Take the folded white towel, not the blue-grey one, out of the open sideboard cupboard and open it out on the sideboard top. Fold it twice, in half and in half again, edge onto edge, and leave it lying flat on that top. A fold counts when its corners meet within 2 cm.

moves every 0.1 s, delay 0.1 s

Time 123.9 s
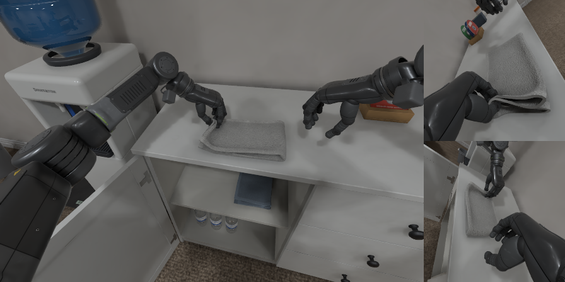C544 R557579338493600507430491571030t515524624i521569626m504569625r487570621l472572609e615542251 L496601375510599501401510493000t516457622i521443626m504445624r488450622l472448609e425567313

L507477498t504467481i499526488
L506478498l500501500
L504485498r500501500
hold
hold
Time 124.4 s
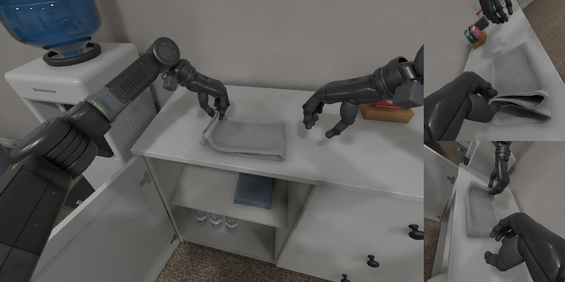C544 R557579338493600507430491571030t515524624i521569626m504569625r487570621l472572609e615542251 L499592374510599501401510493000t516458622i520443626m503446624r488451622l472449609e426563314

hold
hold
L500498498
hold
Lt505466481
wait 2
L499499499500500498500t505467481i499526488
L499498499500500495500t503478489i499518492m501505497r500496500l500496500
L500499499501500493500t500498498i500504497m501497499r500492500l500491500
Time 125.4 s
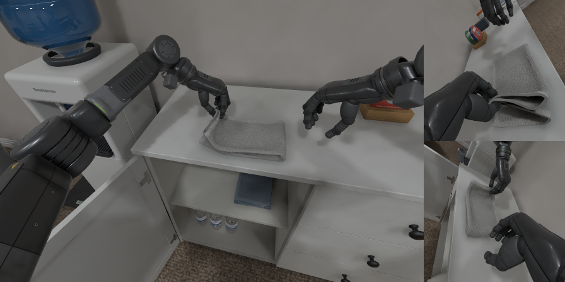C544 R557579338493600507430491571030t515524624i521569626m504569625r487570621l472572609e615542251 L499591374510599501401510493000t516457623i520442626m503446625r488451622l472449609e426563313

L500498498501500493500t500511502i501495499m501492501r500488500l500486500
L500499498501500494500t500514502i501495499m501491501r500492499
L500499499500500494500t499514502i501495500m501493501r500492500
L501499499500500494500t499506500i500498500m500497500
L500498498500500494500t500501500m500501500r500497500
